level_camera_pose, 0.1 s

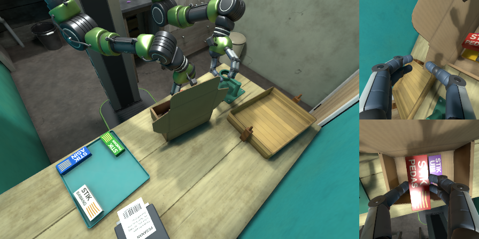R 49 519 460, 12 97 -23, -87 -2 -50, 36, tips 0 -27 145, 12 26 147, -12 26 146. L 189 405 478, 19 49 -85, -65 71 26, 26, tips 0 22 146, 12 -21 146, -12 -21 146. Base. Camera 1413, 4 82 57, 100 -5 0
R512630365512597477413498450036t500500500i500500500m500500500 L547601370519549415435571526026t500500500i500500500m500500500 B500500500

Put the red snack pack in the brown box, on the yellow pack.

R514630366512597477415498448022t500509498i500492498m500492498
